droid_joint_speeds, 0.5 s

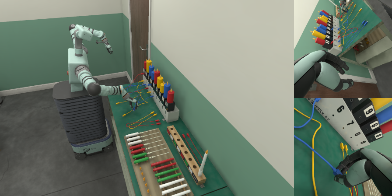R joints 30 101 -48 128 51 -75 111, 426 -458 49, 0 -22 -97, 90 -43 10, 7, tips 12 29 104, 19 48 105, 6 49 104. L joints 57 129 -48 130 156 -48 -49, 379 332 238, 18 8 -98, -42 91 0, 21, tips 13 -23 104, 20 -56 106, 5 -57 105. Torso joints 189. Base. Camera 135 -1644 1076, 26 76 -60, 95 -32 0

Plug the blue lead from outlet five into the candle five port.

[0.13, 0.04, 0.08, 0.04, 0.06, 0.43, -0.72, 1.00, 0.000, -0.007, 0.003, 0.001, 0.002, 0.002, -0.001, 0.002, 0.002, 0.00, 0.00, 0.00, 0.01, 0.00, 0.00, 0.00, 0.73, 0.000, 0.000, 0.000, 0.000, 0.000, 0.000, 0.000, 0.000, 0.000, 0.000, 0.000, 0.000, 0.000]
